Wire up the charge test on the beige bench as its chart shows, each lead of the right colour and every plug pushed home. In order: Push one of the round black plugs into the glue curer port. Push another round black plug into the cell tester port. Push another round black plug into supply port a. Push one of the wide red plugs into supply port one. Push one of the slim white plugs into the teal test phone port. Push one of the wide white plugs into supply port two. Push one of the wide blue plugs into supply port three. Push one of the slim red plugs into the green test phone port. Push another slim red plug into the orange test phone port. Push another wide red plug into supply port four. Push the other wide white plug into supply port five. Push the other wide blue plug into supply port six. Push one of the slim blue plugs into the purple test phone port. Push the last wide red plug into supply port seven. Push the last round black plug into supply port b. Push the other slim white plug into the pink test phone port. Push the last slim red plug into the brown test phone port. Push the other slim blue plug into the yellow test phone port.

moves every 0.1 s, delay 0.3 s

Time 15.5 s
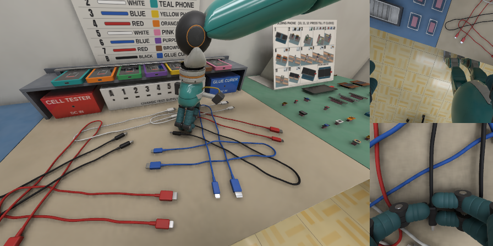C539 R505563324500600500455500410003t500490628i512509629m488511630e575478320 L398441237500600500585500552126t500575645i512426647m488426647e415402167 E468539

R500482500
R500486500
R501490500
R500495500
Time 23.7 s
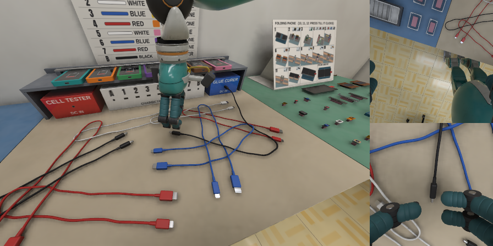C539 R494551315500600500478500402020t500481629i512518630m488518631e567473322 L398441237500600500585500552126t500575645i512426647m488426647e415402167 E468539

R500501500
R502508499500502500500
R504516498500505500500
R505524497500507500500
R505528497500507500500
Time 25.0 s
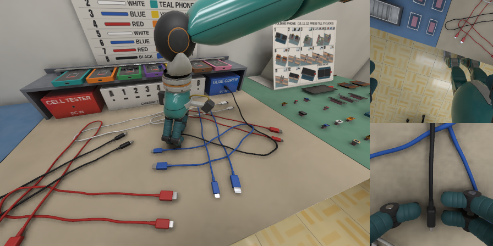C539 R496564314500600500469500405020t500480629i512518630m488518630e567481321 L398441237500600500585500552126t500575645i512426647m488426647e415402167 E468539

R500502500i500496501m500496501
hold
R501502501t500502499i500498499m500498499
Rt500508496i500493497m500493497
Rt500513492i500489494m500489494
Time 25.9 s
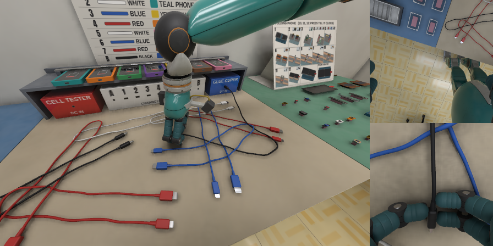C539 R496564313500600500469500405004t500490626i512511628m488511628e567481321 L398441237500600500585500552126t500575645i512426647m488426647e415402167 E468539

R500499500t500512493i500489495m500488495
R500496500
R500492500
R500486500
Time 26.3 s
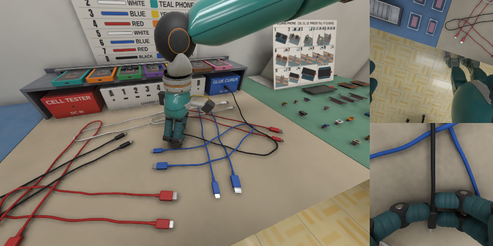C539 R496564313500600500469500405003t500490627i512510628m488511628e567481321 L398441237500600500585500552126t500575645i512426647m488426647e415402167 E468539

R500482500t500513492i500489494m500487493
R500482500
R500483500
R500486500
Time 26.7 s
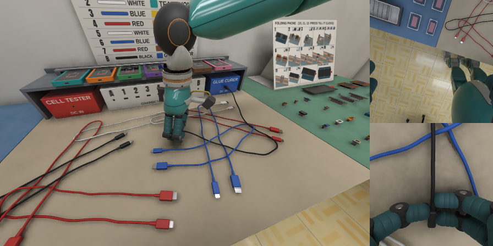C539 R496561313500600500469500405002t500490627i512509629m488510629e568479321 L398441237500600500585500552126t500575645i512426647m488426647e415402167 E468539

R500490500
R500494500
R500498500
hold
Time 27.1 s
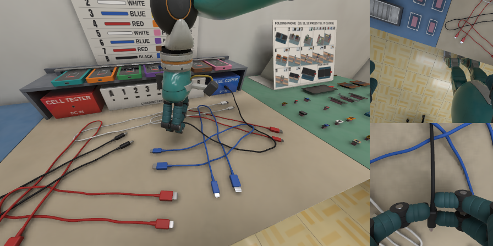C539 R496553313500600500469500405002t500490627i512509629m488510629e569475322 L398441237500600500585500552126t500575645i512426647m488426647e415402167 E468539

hold
R504499503500506500500
R509498507500514500500
R516496512500523500500e516492499
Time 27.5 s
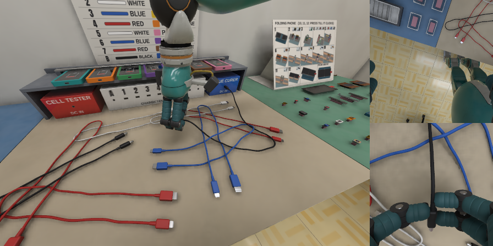C539 R496552313500600500469500405002t500490627i512509629m488510629e569475322 L398441237500600500585500552126t500575645i512426647m488426647e415402167 E468539

R521494515500531500500
R525492519500537500500
R528492521500541500500
R530493520500540499500
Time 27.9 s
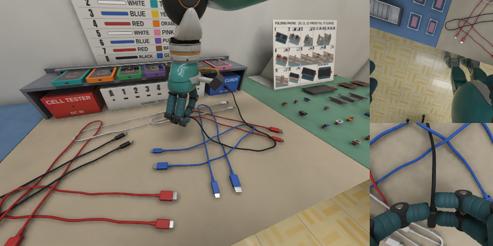C539 R502550317500600500446500416002t500490627i512509629m488510629e573473321 L398441237500600500585500552126t500575645i512426647m488426647e415402167 E468539

R532494519500539499500
R535495518500538500500
R539496518500537500500
R546498519500537500500
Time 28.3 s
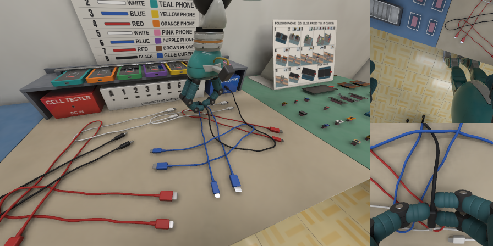C539 R514547326500600500408500461002t500490627i512509629m488510629e585469319 L398441237500600500585500552126t500575645i512426647m488426647e415402167 E468539

R551500519500538500500e535483482
R554501519500539499500
R555502518500537499500
R550506515500531500500
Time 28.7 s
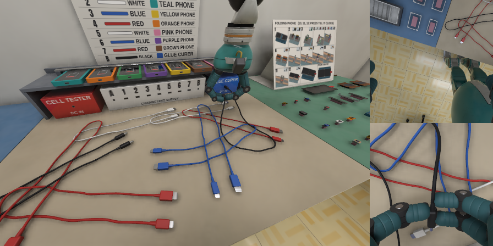C539 R533546334500600500402500518002t500490627i512509629m488510629e599465313 L398441237500600500585500552126t500575645i512426647m488426647e415402167 E468539

R544510512500524500500
R541515509500518500500
R539520508501515500500
R528525506501511500500
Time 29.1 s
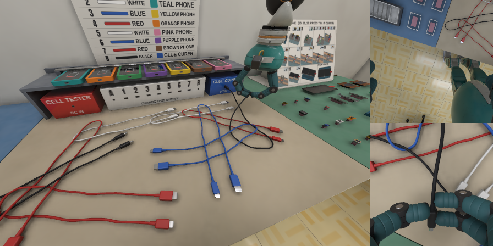C539 R555548341500600499423500564002t500490627i512509629m488510629e612458305 L398441237500600500585500552126t500575645i512426647m488426647e415402167 E468539

R517526503500506500500
R507523501
R502517501
R499509500t500508496i500493497m500492496
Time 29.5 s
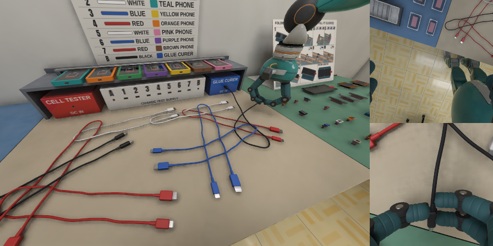C539 R570557343500600500437500578002t500490627i512509629m488510629e617458300 L398441237500600500585500552126t500575645i512426647m488426647e415402167 E468539

R500503500t500498500i500502500m500501499
Rt500491503i500508502m500507501
Rt500490503i500509501m500508501
Rt500492502i500508501m500507501
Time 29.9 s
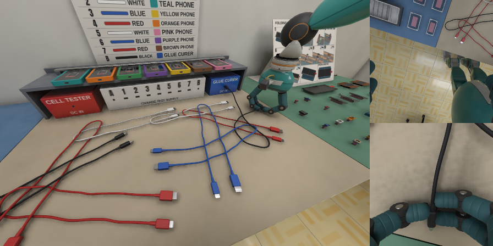C539 R571563344500600500438500578003t500490627i512509629m488510630e616462301 L398441237500600500585500552126t500575645i512426647m488426647e415402167 E468539

Rt500497500i500503500m500503500
Rm500501500
hold
hold
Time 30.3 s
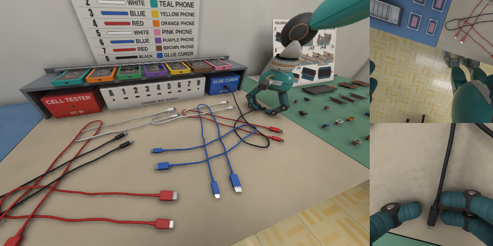C539 R571563344500600500438500578021t500480630i512518631m488518631e616462301 L398441237500600500585500552126t500575645i512426647m488426647e415402167 E468539

R500499500
R500493500
R501486500
R503479502
R504476504
R505479504
R504486503
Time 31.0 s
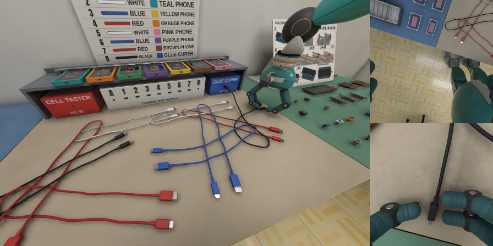C539 R571560344500600500438500578021t500480629i512518631m488518630e617460300 L398441237500600500585500552126t500575645i512426647m488426647e415402167 E468539

R502493502
hold
hold
hold
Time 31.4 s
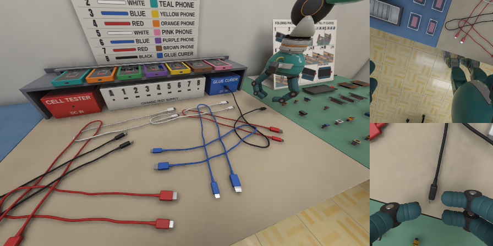C539 R573551345500600500438500578021t500480629i512518631m488518630e619455298 L398441237500600500585500552126t500575645i512426647m488426647e415402167 E468539

R492500498500501500500
R482499496500503500500t500501500
R469499494500504500500t500503499i500498499m500498499
R458499492500505500500t500501500i500500501m500500501e484508515
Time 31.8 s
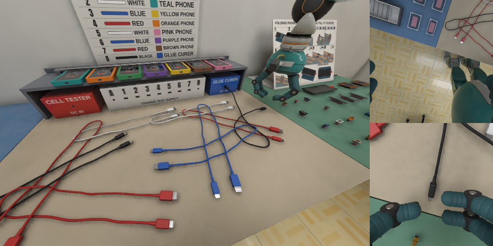C539 R573551345500600500438500579021t500480629i512518631m488518630e619455298 L398441237500600500585500552126t500575645i512426647m488426647e415402167 E468539

R449499489500506499500t500502500i500499500m500499500
R443498488500507500500t500503499i500497499m500497499
R442499488500507500500t500500501i500499500m500499500
R441499488500507500500
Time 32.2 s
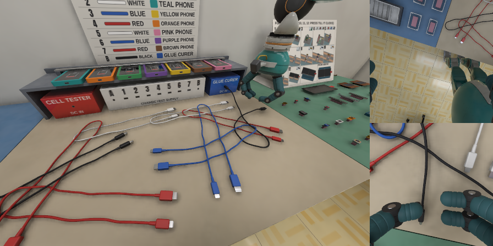C539 R558551343500600500444500583019t500482629i512518631m488518631e614458303 L398441237500600500585500552126t500575645i512426647m488426647e415402167 E468539

R440500488500508500500t500498501
R440500488500508500500e455515519
R441501488500507500500e452513517
R441502488500507500500e451514514
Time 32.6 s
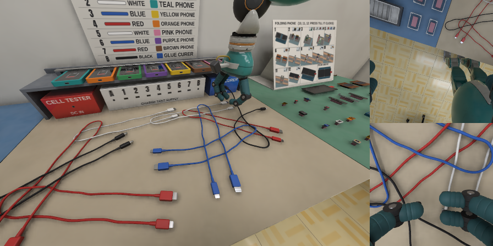C539 R532550337500600500453500588017t500483630i512516631m488517630e601466312 L398441237500600500585500552126t500575645i512426647m488426647e415402167 E468539

R443504488500507500500e450515510
R445503489501507501500e451512506
R453503490501506501500
R462504492500505500500
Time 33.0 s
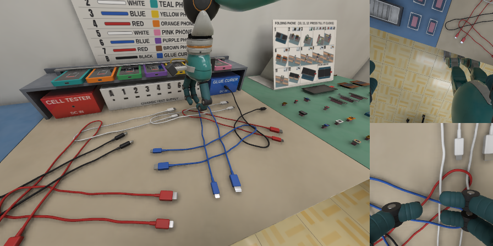C539 R506551332501600499463501593018t500482630i512517631m488517631e580472320 L398441237500600500585500552126t500575645i512426647m488426647e415402167 E468539

R472502495500503500500
R481501496500502500500
R491500498
hold
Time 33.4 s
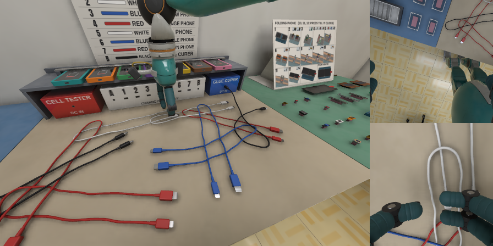C539 R487552329501600500471500596018t500482630i512517631m488517631e561477322 L398441237500600500585500552126t500575645i512426647m488426647e415402167 E468539

R500500500
hold
R500501500t500501500
R499506498500499501500t500503499i500498499m500498499
R499513497500497501500t500501500i500499500m500499500
R499519496t500502499i500498499m500498499
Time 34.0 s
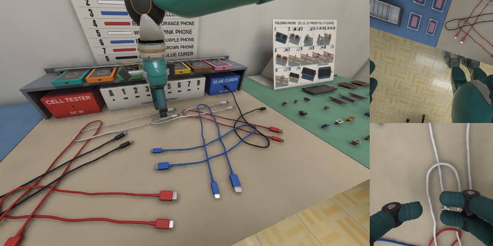C539 R483552328501600500472500596018t500482630i512517631m488517631e556478321 L398441237500600500585500552126t500575645i512426647m488426647e415402167 E468539

R499522497500498500500t500504498i500497499m500497499
R499519498i500496499m500497499
R500513499t500499501i500500501m500500501
R500507500
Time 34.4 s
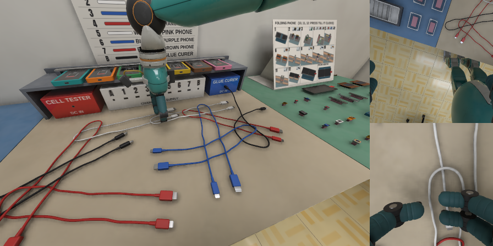C539 R483557327500600500470500595015t500484629i512515630m488516630e556481321 L398441237500600500585500552126t500575645i512426647m488426647e415402167 E468539

Ri500502501
hold
Rt500504500i500496500m500496500
R500500500t500503499i500498500m500498500
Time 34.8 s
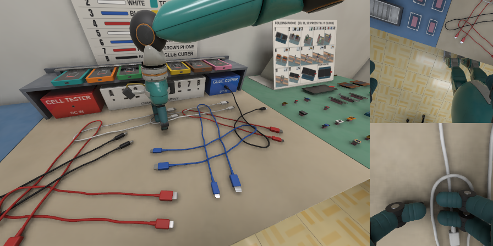C539 R482563326500600500468500595012t500485629i512514630m488514630e555485320 L398441237500600500585500552126t500575645i512426647m488426647e415402167 E468539

Rt500507496i500494497m500494497
Rt500501499i500499499m500499499
Rt500505498i500496498m500496498
Rt500500503i500500502m500500502
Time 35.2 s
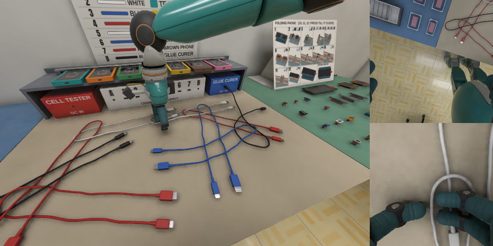C539 R482563327500600500469500595009t500487629i512512630m488512631e555485320 L398441237500600500585500552126t500575645i512426647m488426647e415402167 E468539

Rt500501500i500499500m500499500
Rt500503498i500496499m500496499
Rt500504498
Rt500502499i500498499m500497499
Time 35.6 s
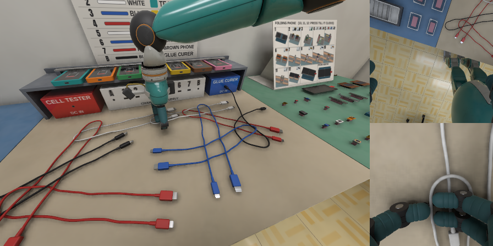C539 R482563326500600500469500595002t500490628i512509629m488509629e555485320 L398441237500600500585500552126t500575645i512426647m488426647e415402167 E468539

Rt500503499i500498499m500498499
Rt500507496i500494497m500494497
Rt500513491i500489494m500489494
Rt500513491i500488494m500489494
Rm500490494
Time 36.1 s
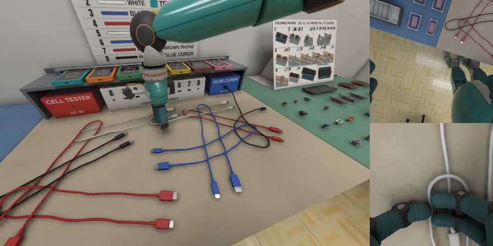C539 R482563326500600500469500595000t500492628i512507629m488507629e555485320 L398441237500600500585500552126t500575645i512426647m488426647e415402167 E468539

Rt500512492m500490495
Rt500513491i500489494m500489494
R500498500
R500495500i500489494
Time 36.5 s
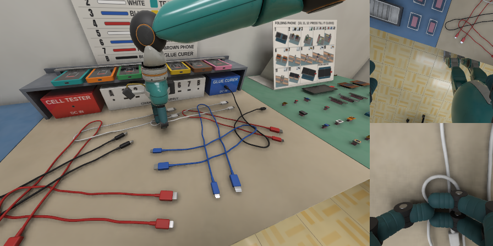C539 R482563326500600500469500595000t500494627i512505628m488505628e555485320 L398441237500600500585500552126t500575645i512426647m488426647e415402167 E468539

R500493500t500513490
R500492500t500514490i500488493m500488493
R500492500
R500493500
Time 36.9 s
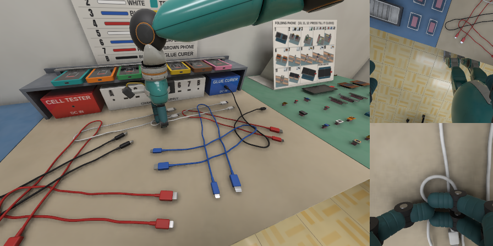C539 R482562326500600500469500595000t500494628i512504629m488505629e555484320 L398441237500600500585500552126t500575645i512426647m488426647e415402167 E468539

hold
hold
hold
R500496503
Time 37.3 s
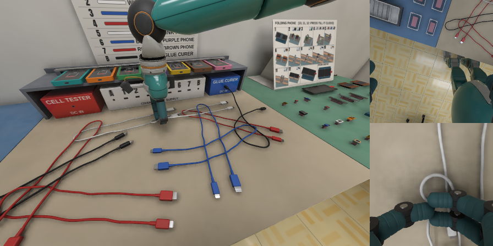C539 R482559327500600500469500595000t500494628i512504629m488504629e555482321 L398441237500600500585500552126t500575645i512426647m488426647e415402167 E468539

R500491507e500491501
R500485510500499500500
R501480511500497500500
R504479508500495500500
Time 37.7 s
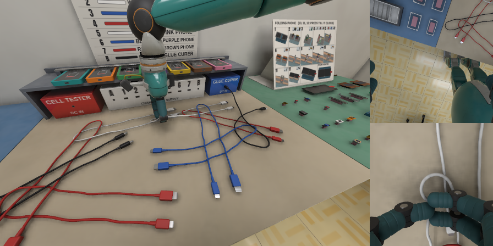C539 R482558327500600500469500595000t500494628i512504629m488504629e556482321 L398441237500600500585500552126t500575645i512426647m488426647e415402167 E468539

R506478506500493500500
R507482502500490500500
R509487498500487500500
R512491495500484499500
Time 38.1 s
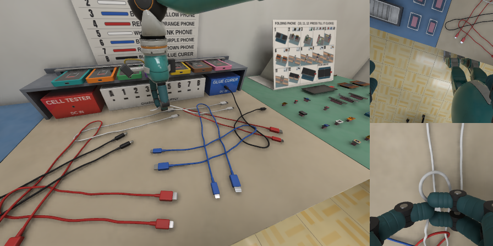C539 R484549331500600500463500593000t500494628i512504629m488504629e557477321 L398441237500600500585500552126t500575645i512426647m488426647e415402167 E468539

R513494494500481499500
R515497492500479500500
R516500491500478500500
R516501491500478500500
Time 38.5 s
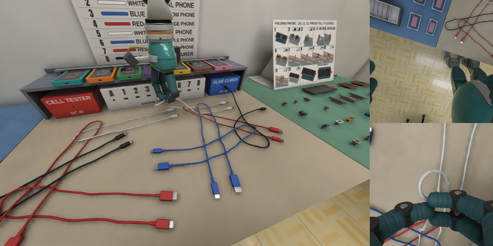C539 R488544330500600500444500583000t500494628i512504629m488504629e561473322 L398441237500600500585500552126t500575645i512426647m488426647e415402167 E468539

R516502491499477500500e515495500
R516503491499477500500e515495499
R516505491500478500500e515497499
R516506492500478500500
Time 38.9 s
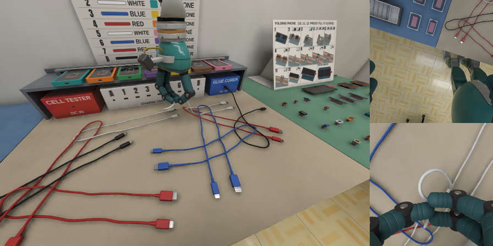C539 R495544326500600500420500560000t500494628i512504629m488504629e568472322 L398441237500600500585500552126t500575645i512426647m488426647e415402167 E468539

R517508492500477499500
R516509493500477500500
R516511494500478500500
R515512494500478500500
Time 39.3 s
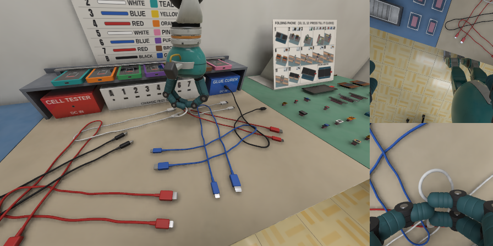C539 R502546323500600500404500530000t500494628i512504629m488504629e574470321 L398441237500600500585500552126t500575645i512426647m488426647e415402167 E468539

R515514494500478500500
R515515495500478500500
R515515496500479500500t500515489
R512516496500483500500
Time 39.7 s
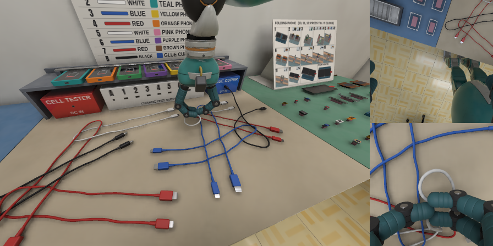C539 R509551320500600500400500496000t500494629i512504630m488504629e580471320 L398441237500600500585500552126t500575645i512426647m488426647e415402167 E468539

R509516496500488500500
R506514498500493500500m500488493
R503510499500497500500t500514489
R501506499t500508493i500494495m500494496
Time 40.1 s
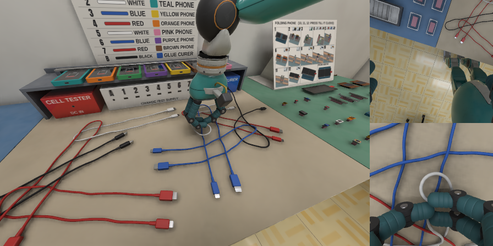C539 R514558317500600500405500468000t500494629i512504630m488504629e585473319 L398441237500600500585500552126t500575645i512426647m488426647e415402167 E468539

Rt500496498i500505499m500506499
Rt500487501i500514501m500514501
Rt500485502i500515502m500515502
Rt500487502i500512502m500512502
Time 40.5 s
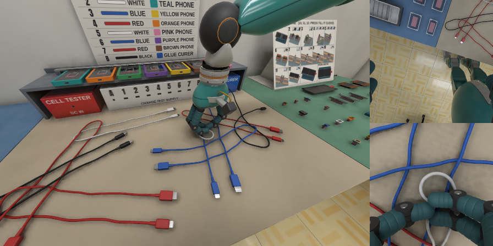C539 R516561317500600500407500463000t500494629i512505630m488504629e586475318 L398441237500600500585500552126t500575645i512426647m488426647e415402167 E468539

Rt500495500i500505500m500505500
Rt500499500m500501500
hold
hold
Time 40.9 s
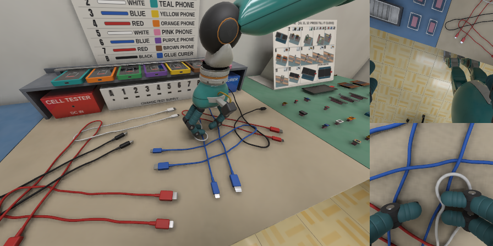C539 R516561317500600500407500464022t500480630i512519631m488519631e586475318 L398441237500600500585500552126t500575645i512426647m488426647e415402167 E468539

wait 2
R500499500
R500495500
R500489500
R500484500
R500482500
R500484500e500488500
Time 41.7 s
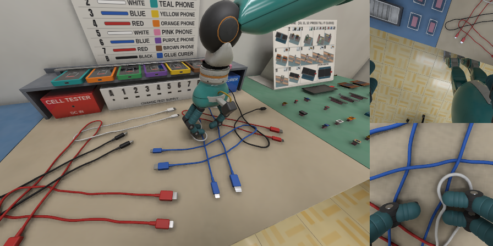C539 R516560317500600500407500464022t500480630i512519630m488519631e586475318 L398441237500600500585500552126t500575645i512426647m488426647e415402167 E468539

R500488500
R500494500
hold
hold
